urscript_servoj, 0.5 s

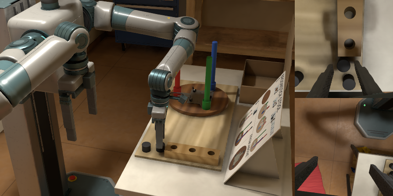R joints 99 81 -66 140 -63 109 -115, 331 -390 330, 0 1 -100, 2 100 1, 128. L joints 83 9 -101 107 80 -80 -73, 473 -57 58, 0 0 -100, 13 -99 0, 52. Torso joints 662. Base. Camera 776 -1236 944, -25 83 -50, 96 27 -2
servoj([1.7247, 1.4136, -1.1496, 2.4459, -1.1003, 1.9003, -1.9995]) # right
rq_move(0) # right
servoj([1.4530, 0.1622, -1.7673, 1.8761, 1.3892, -1.4001, -1.2659]) # left
rq_move(152) # left
set_torso([0.662])
set_base([0.000, 0.000, 0.0000])

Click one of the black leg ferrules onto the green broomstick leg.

servoj([1.4120, 0.1588, -1.7954, 1.8529, 1.3435, -1.3765, -1.2724]) # left
rq_move(151) # left
set_base([0.000, 0.000, -0.0002])
